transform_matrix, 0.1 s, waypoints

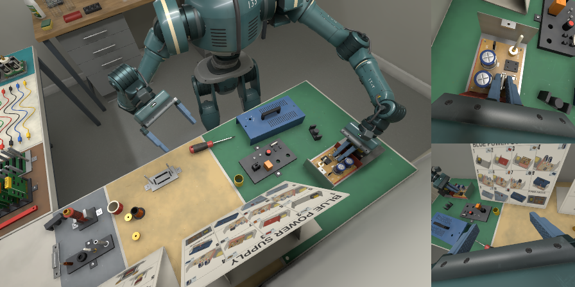R 432 -294 257, 63 43 -64, 57 -82 1, 110. L 584 229 36, 13 -55 -83, -97 -22 0, 12. Base. Camera 800 -251 747, -52 8 -85, 31 95 -9
right matrix: 0.523 0.572 0.632 0.432 0.375 -0.820 0.433 -0.294 0.766 0.011 -0.643 0.257; gripper: 0.110
left matrix: 0.185 -0.975 0.125 0.584 -0.806 -0.224 -0.548 0.229 0.562 0.001 -0.827 0.036; gripper: 0.012
base: 0.000 0.000 0.000

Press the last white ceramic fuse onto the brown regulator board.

right matrix: 0.520 0.574 0.633 0.432 0.375 -0.819 0.435 -0.294 0.768 0.011 -0.641 0.257
left matrix: 0.181 -0.975 0.129 0.584 -0.809 -0.223 -0.544 0.229 0.559 -0.006 -0.829 0.036; gripper: 0.010
